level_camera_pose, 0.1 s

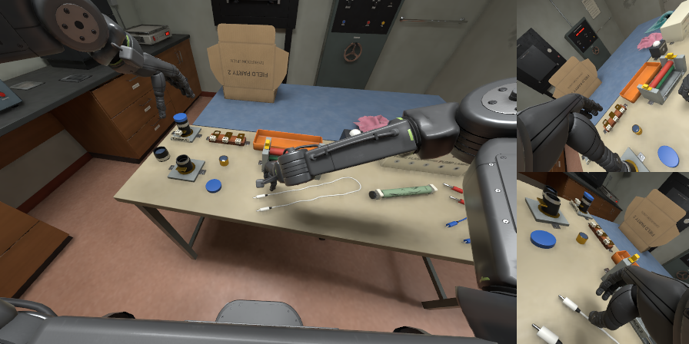R 38 448 344, -5 100 0, -23 -1 97, 26, tips 13 20 105, 20 58 106, 5 58 105, -9 33 56, -18 33 51. L -197 205 402, 4 100 3, -42 5 -91, 81, tips 13 10 103, 18 -89 104, 3 -90 105, -11 -90 102, -24 -88 86. Base. Camera 521, 0 75 66, 100 0 0
R510612336495600500477499597026t500500500i500500500m500500500r500500500l500500500 L451551350504600503458505409081t500500500i500500500m500500500r500500500l500500500 B500500500

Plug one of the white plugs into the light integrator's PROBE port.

R508616336495600500477499597012t501507498i499496499m500496499r500500499l500500499 L451551350507600504445507417081
